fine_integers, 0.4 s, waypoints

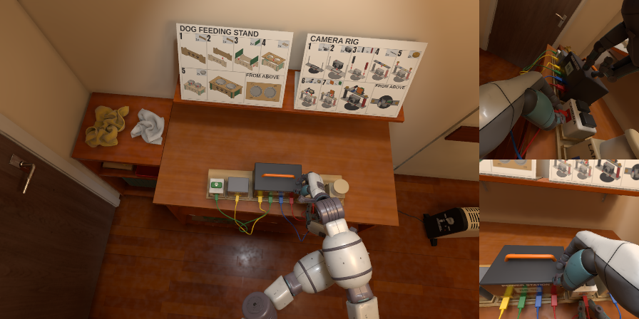R 1073 179 925, 0 43 -90, 100 -1 -1, 4, tips 21 40 154, 24 76 155, 8 54 93. L 1048 76 810, 85 35 -39, 42 -90 11, 0, tips 21 -45 153, 24 -72 155, 9 -55 79. Base. Camera 618 284 2181, 36 13 -93, 35 -94 1
107274,17933,92497,-19912,-19586,-4358,405,2093,4047,15394,2358,7564,15532,850,5420,9303,104841,7610,80979,-24203,-6301,-16497,0,2052,-4453,15313,2438,-7213,15493,862,-5522,7900,0,0,0

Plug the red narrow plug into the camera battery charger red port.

107452,17961,91405,-19941,-19496,-4154,0,2292,4495,15193,2260,7570,15564,847,5431,9338,104928,7649,80662,-24241,-6200,-16459,0,2433,-7058,14337,2891,-4609,14413,862,-5522,7888,-22,-27,-1
